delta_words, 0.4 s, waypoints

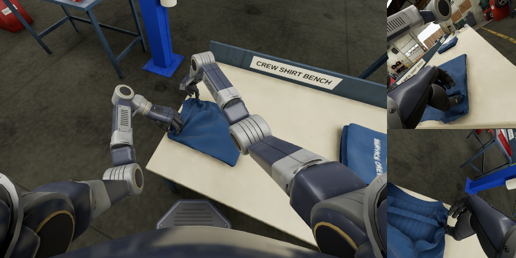R 2 618 540, 29 96 -5, -72 25 65, 24, tips 15 27 124, 21 66 125, 4 67 125, -12 66 122, -28 68 109. L -85 620 343, 34 93 -15, -93 36 11, 24, tips 15 -27 124, 21 -66 125, 4 -67 125, -13 -67 122, -27 -68 109. Base. Head 0 60. Camera 685, 0 87 49, 100 0 0

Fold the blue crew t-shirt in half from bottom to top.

R left 1 up 46 near 13 tipaway 4 ccw 3 tipleft 13 close 1t500499500i500501500m500500500r500502500l501502500 L left 9 up 37 away 6 tipaway 5 tipleft 10 open 1t500500500i500499500m500500500r500500499l500500500 B500500500
